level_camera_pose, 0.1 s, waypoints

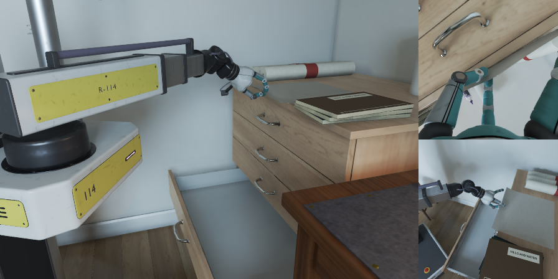R 194 247 1162, 75 52 40, 24 -79 57, 71, tips 0 -9 147, 97 56 127, -8 5 147. Camera 1100, -1 35 94, 100 2 0
R548562541575552540524421557071t500500500i500500500m500500500

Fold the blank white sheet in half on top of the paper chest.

R548560541575553540525422557070t500501500m502499499
